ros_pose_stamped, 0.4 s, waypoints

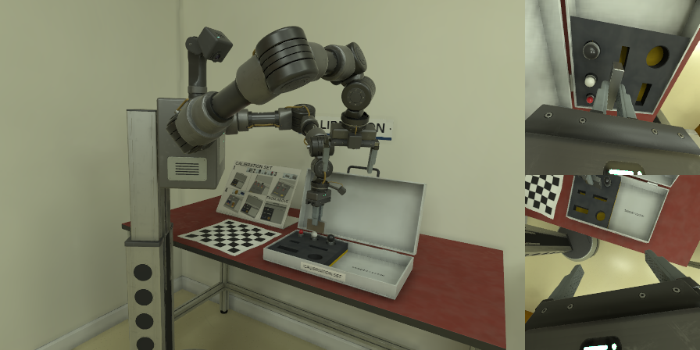R 500 -275 401, 3 34 -94, 100 -9 0, 110. L 490 51 138, -3 -1 -100, -64 -77 2, 16. Base. Camera 231 -1227 553, 4 98 -19, 100 -3 3
right_pose: {position: {x: 0.4996, y: -0.2753, z: 0.4010}, orientation: {x: -0.727, y: -0.664, z: -0.126, w: 0.117}}
right_gripper: {position: 0.1100}
left_pose: {position: {x: 0.4903, y: 0.0514, z: 0.1382}, orientation: {x: 0.940, y: -0.341, z: -0.013, w: 0.008}}
left_gripper: {position: 0.0157}
base: {forward: 0.0000, left: 0.0000, turn_left: 0.000}

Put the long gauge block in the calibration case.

right_pose: {position: {x: 0.4992, y: -0.2747, z: 0.4013}, orientation: {x: -0.727, y: -0.664, z: -0.126, w: 0.117}}
left_pose: {position: {x: 0.4950, y: 0.0203, z: 0.0954}, orientation: {x: 0.952, y: -0.305, z: 0.001, w: 0.001}}
left_gripper: {position: 0.0076}
